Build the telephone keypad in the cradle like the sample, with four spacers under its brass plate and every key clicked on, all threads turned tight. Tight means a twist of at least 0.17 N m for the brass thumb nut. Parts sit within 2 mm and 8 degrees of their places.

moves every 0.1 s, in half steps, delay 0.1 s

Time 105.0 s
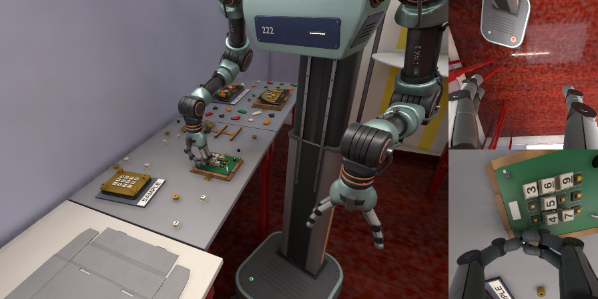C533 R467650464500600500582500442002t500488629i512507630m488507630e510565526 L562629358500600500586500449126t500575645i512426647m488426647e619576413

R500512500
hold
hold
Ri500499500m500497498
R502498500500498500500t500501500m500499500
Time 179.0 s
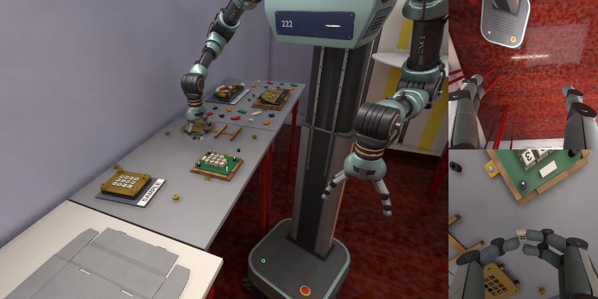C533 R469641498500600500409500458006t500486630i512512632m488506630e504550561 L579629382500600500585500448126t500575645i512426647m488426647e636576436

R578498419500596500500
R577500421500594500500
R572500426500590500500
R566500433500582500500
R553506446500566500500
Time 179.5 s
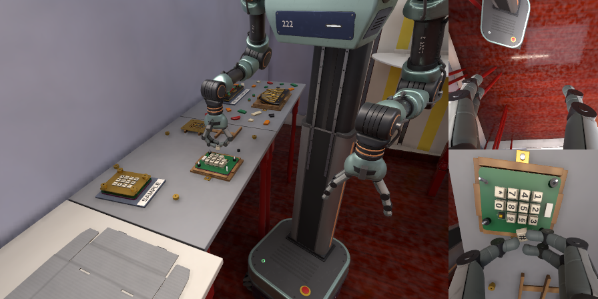C533 R487641479500600500406500535006t500486630i512512632m488506630e532569544 L579629381500600500585500448126t500575645i512426647m488426647e636576436

R537514463500544500500
R518518482500524500500
R505520495
R500518500
R500512500
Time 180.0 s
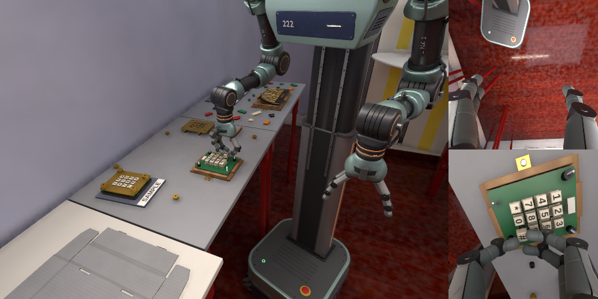C533 R494646472500600500420500561006t500486630i512512632m488506630e548573529 L579629381500600500585500448126t500575645i512426647m488426647e636576436

R502506500
Rt500502499i500495497
hold
hold
hold
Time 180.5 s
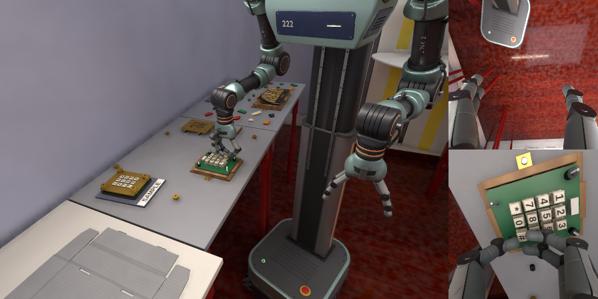C533 R495646472500600500420500560006t500486630i512511631m488506630e548574528 L579629381500600500585500448126t500575645i512426647m488426647e636576436

hold
hold
R498500502
hold
hold
hold
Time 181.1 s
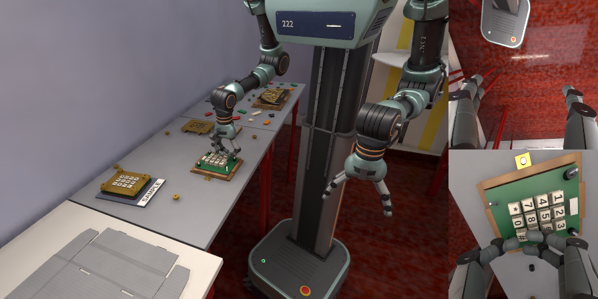C533 R494647472500600500420500560006t500486630i512511631m488506630e547574529 L579629381500600500585500448126t500575645i512426647m488426647e636576436

hold
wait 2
R502502500500494500500
R502504500500490500500
R502506500500492500500
R500504500500496500500
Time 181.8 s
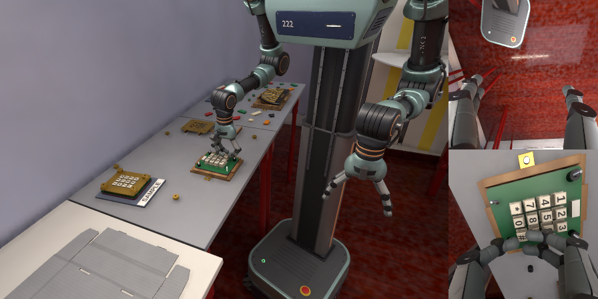C533 R494647472500600500418500557006t500486630i512511631m488506630e547574529 L579629381500600500585500448126t500575645i512426647m488426647e636576436

R500502500500498500500
hold
hold
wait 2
R500500502500498500500t500502499i500498499
Rt500499500i500499500
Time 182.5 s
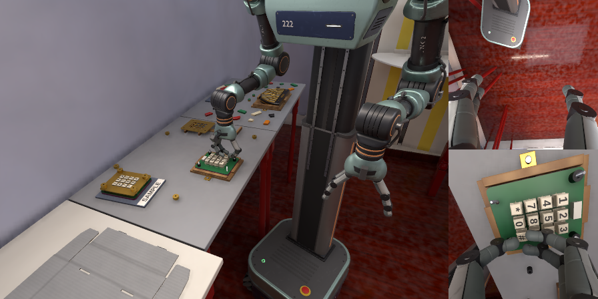C533 R494648472500600500417500556006t500485630i512511631m488506630e547574528 L579629381500600500585500448126t500575645i512426647m488426647e636576436

Rt500498500i500502500m500502500
R502500500500502500500t500497500i500503500m500503500
Rt500496500i500505500m500505500
R500498500t500493500i500509500m500512500
R500492500i500511500m500512501
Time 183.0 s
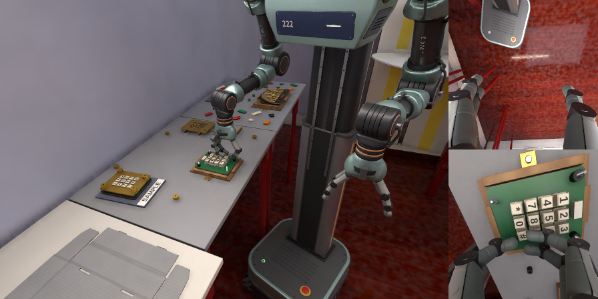C533 R494648472500600500417500555011t500483631i512513631m488508630e548574528 L579629381500600500585500448126t500575645i512426647m488426647e636576436

R500484500t500496499m500510501
R500470500t500499499i500503500
R500458500
R502462502
R500474502i500499500m500501500
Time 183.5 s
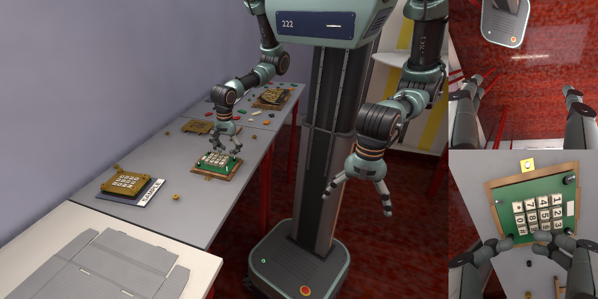C533 R494642472500600500417500556027t500477630i512522631m488520631e548573529 L579629381500600500585500448126t500575645i512426647m488426647e636576436

R500486500
hold
hold
B499500500
B492503500
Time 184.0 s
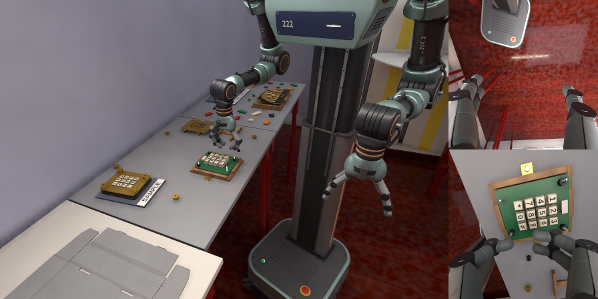C533 R494638472500600500417500555027t500477630i512521631m488521631e548573530 L579629381500600500585500448126t500575645i512426647m488426647e636576436

B479508501
B465513501
B455517501
B449520501
B447521501
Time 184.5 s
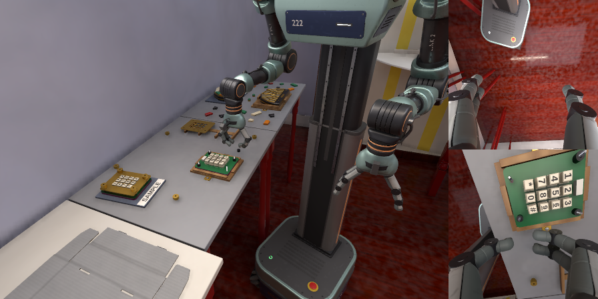C533 R506639478500600500417500555027t500477630i512521631m488521631e561573536 L591629387501600500585499448126t500575645i512426647m488426647e650576443

B452519501
B463514501
B476509501
B490504501
hold
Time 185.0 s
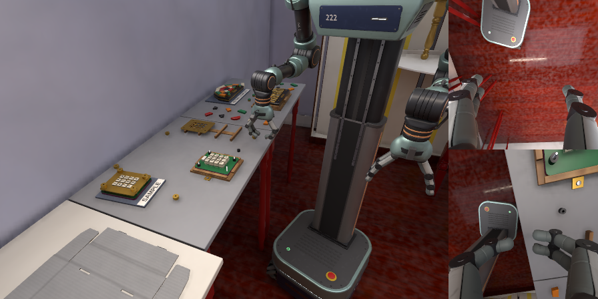C533 R532638489499600500416499555027t500477630i512521631m488521631e583573546 L617629399499600500586500448126t500575645i512426647m488426647e672576453

hold
hold
hold
hold
hold
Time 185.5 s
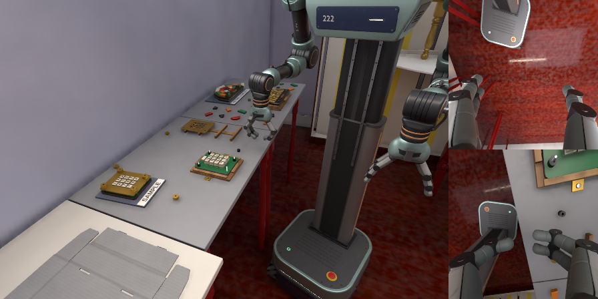C533 R529639488500600500416500555027t500477630i512521631m488521631e583573546 L615629398500600500586500448126t500575645i512426647m488426647e672576453

hold
hold
hold
R483504504t500495500i500505500m500505500
R464510512
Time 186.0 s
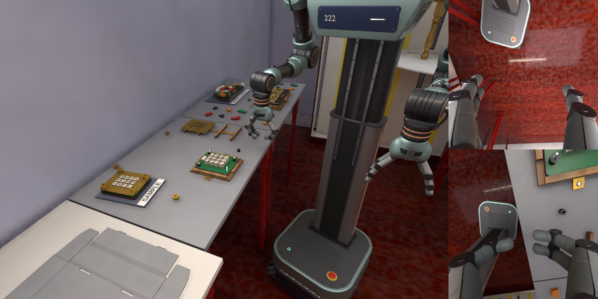C533 R530638488500600500416500555027t500477630i512521631m488521631e583573546 L615629398500600500586500448126t500575645i512426647m488426647e672576454

R438518521m500505500
R418524527
R419524525
R430524521
R454522512
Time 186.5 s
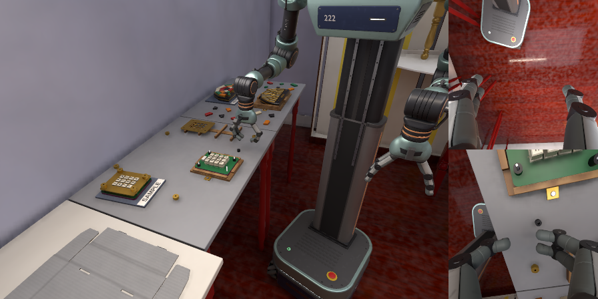C533 R511645494500600500416500555037t500472629i512526631m488526631e556572556 L615629398500600500586500448126t500575645i512426647m488426647e672576453

R480520506
R493514503
R500508502
hold
hold
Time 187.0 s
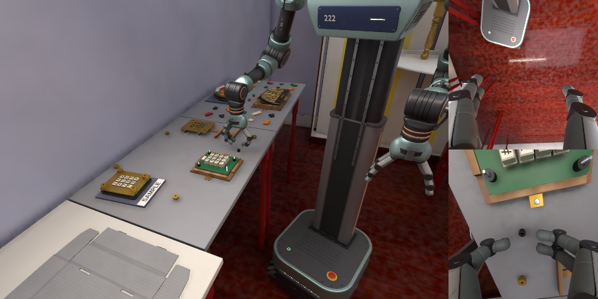C533 R506649495500600500416500555037t500472630i512526631m488527631e554572556 L616629398500600500586500448126t500575645i512426647m488426647e672576454

hold
hold
hold
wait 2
R502498498
hold
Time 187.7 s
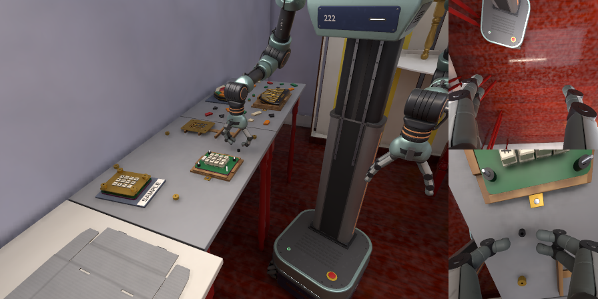C533 R506649495500600500416500555037t500472630i512526631m488527631e554572555 L615629398500600500586500448126t500575645i512426647m488426647e672576454

R502498500
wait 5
R502504500t500507500i500495500m500495500
R504512501
R506518501i500495500m500495500
R506524501i500495500m500495500
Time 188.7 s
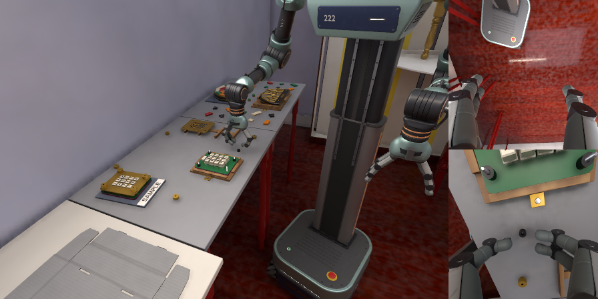C533 R507650495500600500416500555030t500477630i512523631m488524631e555573555 L615629398500600500586500448126t500575645i512426647m488426647e672576454

R504526499i500495500m500495500
R502524500t500501500i500495500m500495500
R500518500t500502500i500495500m500495500
R500512500t500503500i500495500m500495500
Rt500504500i500495500m500495500
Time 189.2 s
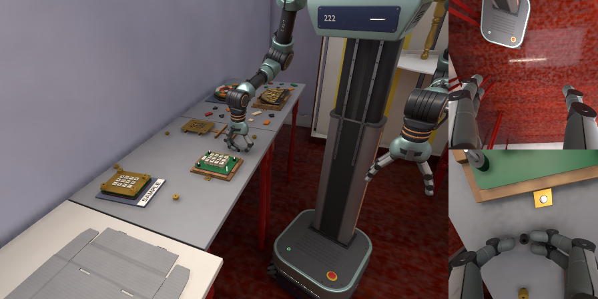C533 R507657495500600500416500555020t500480630i512517631m488517631e557574552 L615629398500600500586500448126t500575645i512426647m488426647e672576454

R500500500t500504500i500495500m500495500
Rt500504500i500495500m500495500
Rt500504500i500495500m500495500
Rt500504500i500495500m500495500
Rt500504500i500495500m500495500
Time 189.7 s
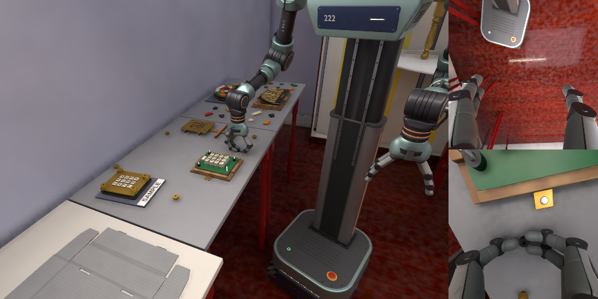C533 R507658495500600500416500555008t500485630i512510631m488510631e557574552 L615629398500600500586500448126t500575645i512426647m488426647e672576454

Rt500500499i500499499m500499499
Rt500502497i500499498m500498498
Ri500499498
Rt500504498i500497499m500497499
hold
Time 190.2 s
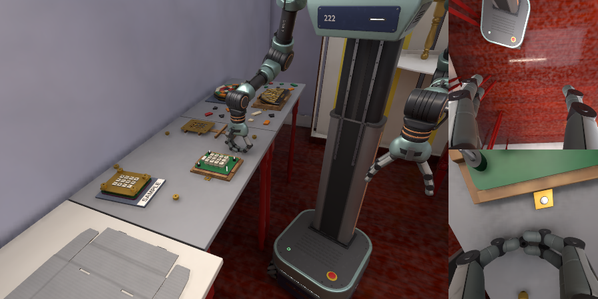C533 R507658495500600500416500555004t500487629i512508630m488508630e557574552 L615629398500600500586500448126t500575645i512426647m488426647e672576454

hold
R502488500m500497498
R502476500
R499460496500498500500
R496448489500492500500
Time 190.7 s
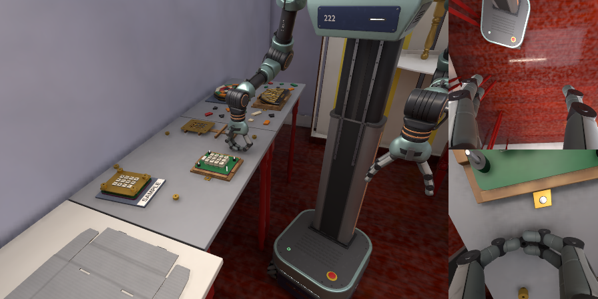C533 R507655495500600500416500555003t500487629i512507631m488507631e557574553 L615629398500600500586500448126t500575645i512426647m488426647e672576454

R491448467500476500500
R482454443500458500500
R474468414500440500500
R468482394500428498500
R466492388500424498500
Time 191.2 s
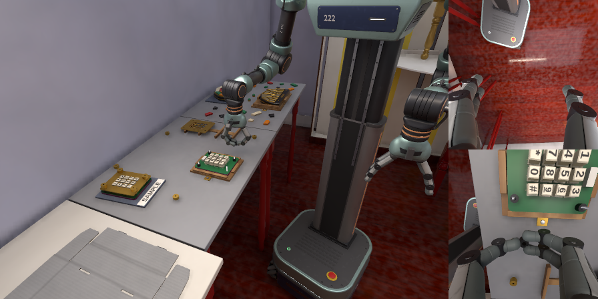C533 R502643480500600500402500520002t500488629i512506630m488507630e553580536 L615629398500600500586500448126t500575645i512426647m488426647e672576454

R468496396500428500500
R474496414500438502500
R479498430500448502500
R487504458500468500500
R493508478500482500500
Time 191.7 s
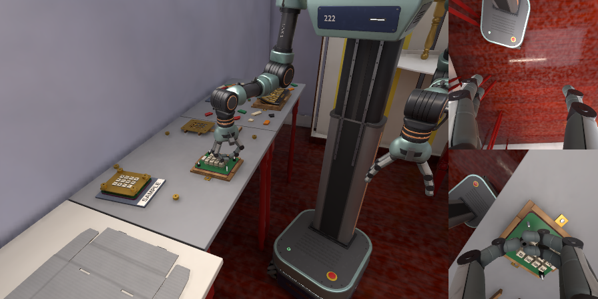C533 R495643457500600501406500466002t500488629i512506630m488507630e550582514 L615629398500600500586500448126t500575645i512426647m488426647e672576454

R499508494
R500506500498498502500
hold
hold
hold
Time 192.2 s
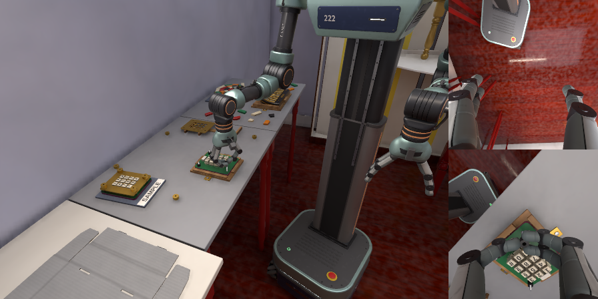C533 R494645454500600500409500458002t500488629i512506630m488507630e549581511 L615629398500600500586500448126t500575645i512426647m488426647e672576454

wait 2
R502500502
R503504503
R503508505
R503508505
R503508503
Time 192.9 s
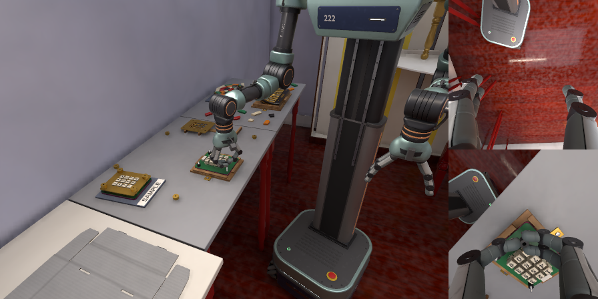C533 R494646454500600500409500458002t500488629i512506630m488507630e549581511 L615629398500600500586500448126t500575645i512426647m488426647e672576454

R502510502
R502514502
R502518502
R502518500
R502516500
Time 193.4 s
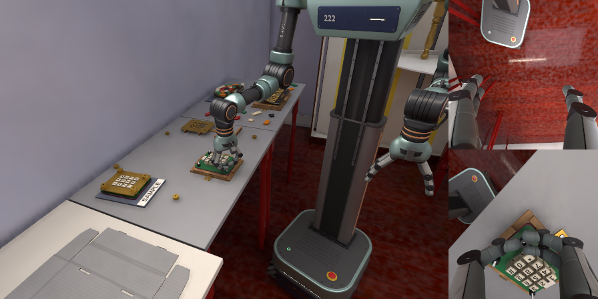C533 R494650454500600500409500458002t500488629i512506630m488507630e549581511 L615629398500600500586500448126t500575645i512426647m488426647e672576454

Rt500502500i500498499
hold
hold
hold
hold
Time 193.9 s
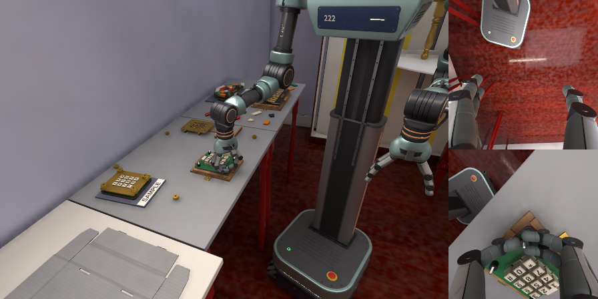C533 R494652454500600500409500458002t500487630i512506630m488507630e549581511 L615629398500600500586500448126t500575645i512426647m488426647e672576454

R500498502
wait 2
R502498502
hold
Rm500498499
Rt500501500i500499500m500499500
R502498502500498500500t500499500i500501500m500501500
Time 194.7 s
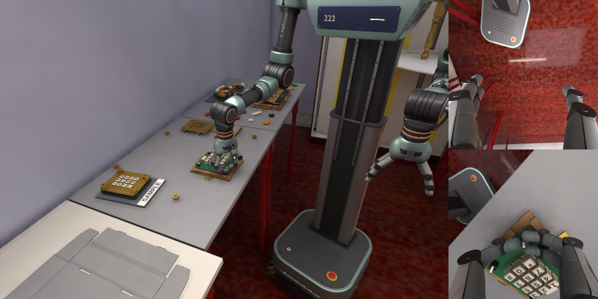C533 R494652454500600500409500458002t500487630i512506630m488507630e549581511 L615629398500600500586500448126t500575645i512426647m488426647e672576454

Rt500498500i500502500m500502500
R502500502500502500500t500496500i500504500m500504500
Rt500495500i500505500m500505500
Rt500488499i500513499m500513499
Rt500482500i500519499m500521499
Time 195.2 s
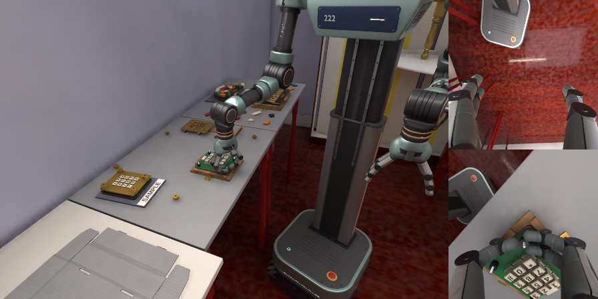C533 R494652455500600500409500458011t500483630i512510631m488511631e549581511 L615629398500600500586500448126t500575645i512426647m488426647e672576454

Rt500482506i500526508m500524508
R502496500t500485508m500519509
R502494500m500511507
R502490502m500508504
R500478502500498498500t500499501m500508503
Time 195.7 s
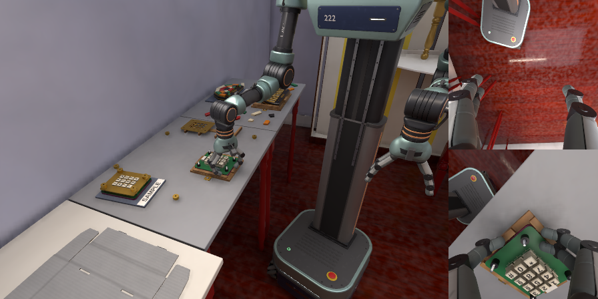C533 R494651454500600500409500458057t500461637i512537638m488534637e549581511 L616629398500600500586500448126t500575645i512426647m488426647e672576454

R496462507500490500500m500504501
R495452513500478500500m500501500
R491454529500456500500m500499499
R486462542500436500500
R486474546500428500500m500499500
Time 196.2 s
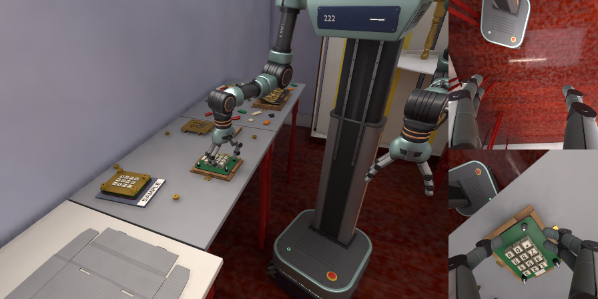C533 R493642457500600500418500442061t500461638i512537638m488539639e548581515 L615629398500600500586500448126t500575645i512426647m488426647e672576454

R484484544500434498500
R489498530500454498500
R495506515500476500500
R499506506500490500500
R502504500
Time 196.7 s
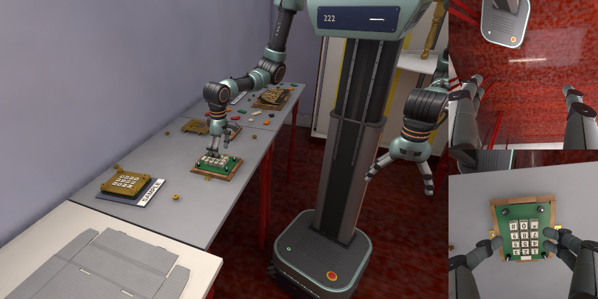C533 R489639467500600500456500410060t500461638i512537638m488538639e543580525 L615629398500600500586500448126t500575645i512426647m488426647e672576454

R502502500
hold
hold
hold
hold
R502506480491500504500
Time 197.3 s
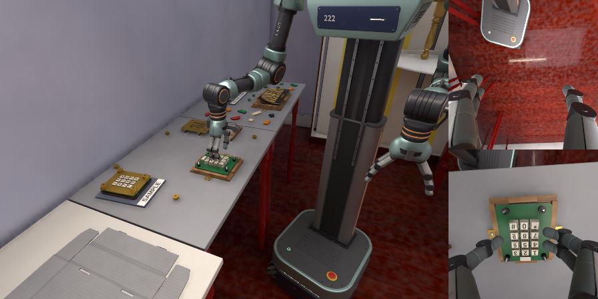C533 R489640467501600500457500410060t500461638i512537638m488538639e543580525 L615629398500600500586500448126t500575645i512426647m488426647e672576454

R504514462484500509500
R504514472488500508500
R502514490
R502512500
R502514502
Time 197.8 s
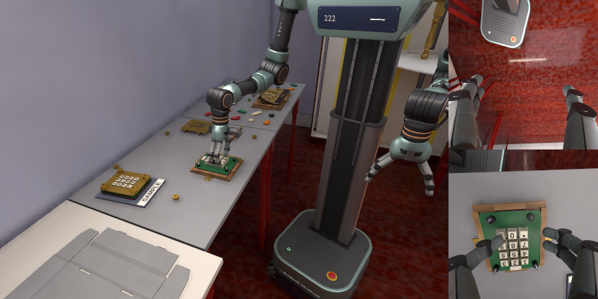C533 R489644461496600492457491410060t500461638i512537638m488538639e546581523 L615629398500600500586500448126t500575645i512426647m488426647e672576454

R502528502
R502542502
R502542502
R500532500
R498504498t500495507
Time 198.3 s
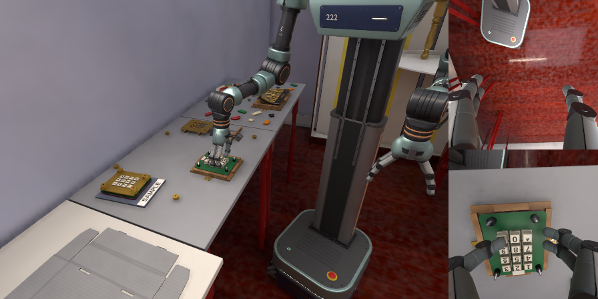C533 R490647462496600494458493410056t500465632i512537638m488538639e546581521 L617629399500600500586500448126t500575645i512426647m488426647e672576454

R494480499t500493507
R480480508t500494506
R469488518t500498502
R480498516t500501499
R494508507t500502498
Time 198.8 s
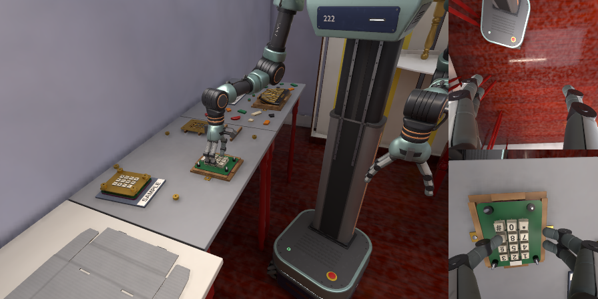C533 R485644463496600493457492410062t500459640i512537638m488538639e543580524 L615629398500600500586500448126t500575645i512426647m488426647e672576453

R500528500t500502498
R500544498t500501499
R500544500
R498534498
R497506495t500499505
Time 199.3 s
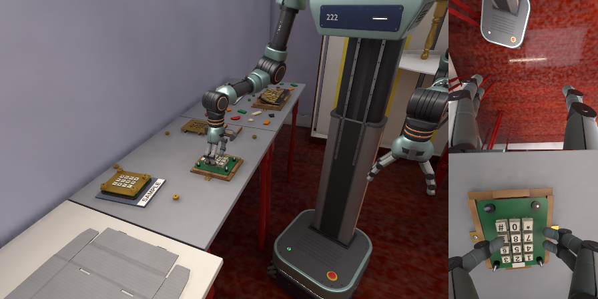C533 R485647464496600495458494410058t500463633i512537638m488538639e541580523 L617629399500600500586500448126t500575645i512426647m488426647e672576454

R495482497t500498506
R480480506t500499505
R470488516t500500502
R480498514t500500499
R496508507
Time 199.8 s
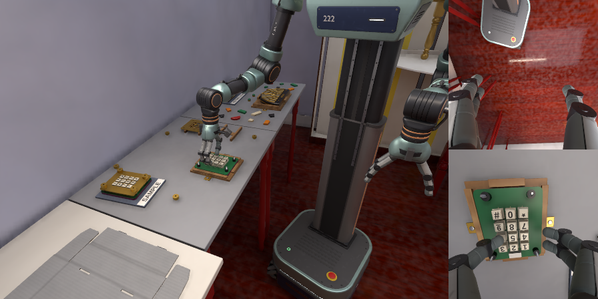C533 R480644466496600492457492410060t500461639i512537638m488538639e538579526 L615629398500600500586500449126t500575645i512426647m488426647e672576454

R504528501
R502544498
R502542498
R500532498t500498505
R499506496
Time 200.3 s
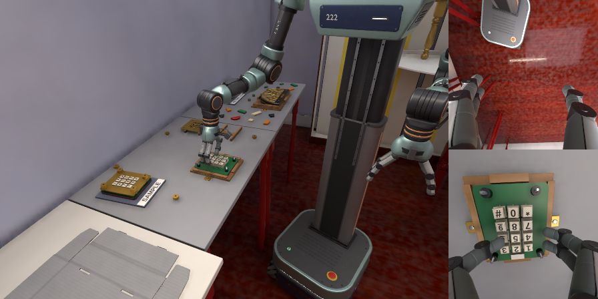C533 R480647467496600494458493410057t500463633i512537638m488538639e538579524 L617629399500600500586500448126t500575645i512426647m488426647e672576454

R497480497t500496507
R482480506t500496506
R470488516t500499502
R478498514t500501499
R497508505
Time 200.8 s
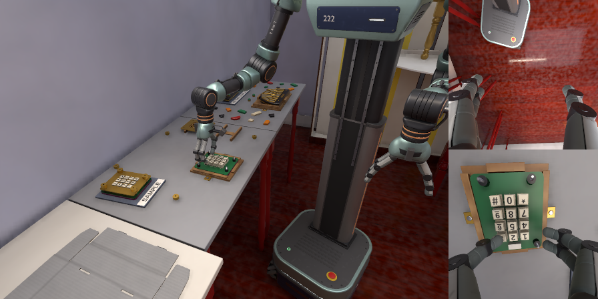C533 R475644468496600492457492410061t500460640i512537638m488538639e534577527 L615629398500600500586500449126t500575645i512426647m488426647e672576454

R502528502t500501498
R502546500
R502544498
R501534496
R499506496t500498505
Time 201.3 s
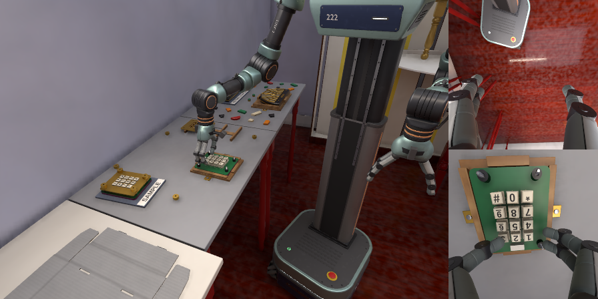C533 R475646469496600495458493410058t500463633i512537638m488538639e534577525 L617629399500600500586500448126t500575645i512426647m488426647e672576454

R499482496t500497506
R500480498t500497505
Rt500499502
R506492501t500500499
Rt500501498
